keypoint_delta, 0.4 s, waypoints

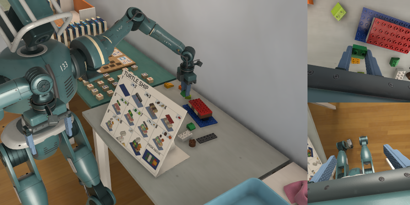R -299 683 785, 0 100 0, -73 0 -69, 110. L 169 937 1454, 0 100 0, 44 0 -90, 31. Base. Camera 1795, 1 57 82, 100 -1 0

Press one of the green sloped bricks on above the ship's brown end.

R500500500 L564497413495500510508500488 B500500500
